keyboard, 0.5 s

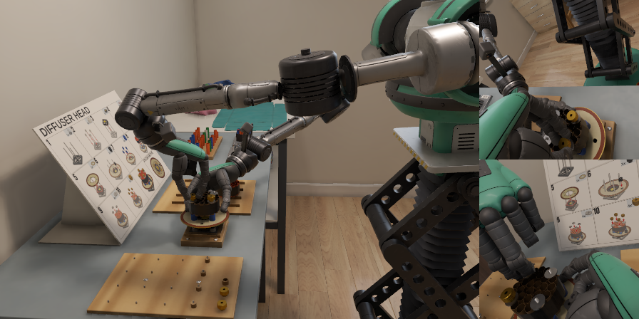R -86 418 843, -8 51 -86, -100 -1 9, 44, tips 18 6 125, 16 87 126, 6 44 72, -10 41 64, -21 39 58. L -110 363 804, 0 100 -1, -81 -1 -59, 8, tips 16 -34 124, 24 -57 125, 6 -57 124, -9 -40 59, -21 -41 53. Base. Camera 1296, -1 34 94, 100 2 0

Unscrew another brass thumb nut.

R> x1 L> d1 f1 q13 x8 ring -1 -3 -3 little 0 -1 -2
